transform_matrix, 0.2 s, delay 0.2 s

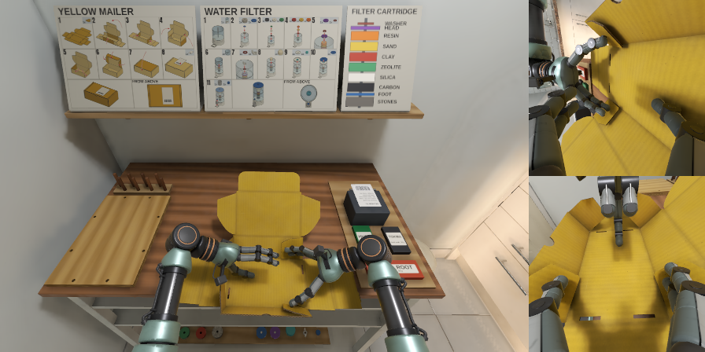R 455 -80 904, 3 84 -54, 100 -3 0, 126, tips 0 -78 143, 12 74 146, -12 73 146. L 466 10 923, -2 -83 -55, 2 55 -83, 104, tips 0 58 144, 12 -63 146, -12 -63 146. Base. Head 0 41. Camera 133 -1 1563, 75 0 -66, 0 -100 0
right matrix: 0.018 0.999 0.027 0.455 0.541 -0.032 0.840 -0.080 0.841 0.000 -0.541 0.904; gripper: 0.126; thumb: 0.000 -0.078 0.143; index: 0.012 0.074 0.146; middle: -0.012 0.073 0.146
left matrix: -0.999 0.024 -0.023 0.466 0.032 0.550 -0.834 0.010 -0.008 -0.835 -0.551 0.923; gripper: 0.104; thumb: 0.000 0.058 0.144; index: 0.012 -0.063 0.146; middle: -0.012 -0.063 0.146
base: 0.000 0.000 0.000
head: 0.000 0.720

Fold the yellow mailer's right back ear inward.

right matrix: 0.018 0.999 0.027 0.455 0.541 -0.032 0.840 -0.136 0.841 -0.001 -0.541 0.902; thumb: 0.000 -0.072 0.147; index: 0.012 0.072 0.147; middle: -0.012 0.075 0.145
left matrix: -0.999 0.016 -0.028 0.464 0.032 0.547 -0.837 0.011 0.002 -0.837 -0.547 0.913; gripper: 0.126; thumb: 0.000 0.090 0.136; middle: -0.012 -0.063 0.147
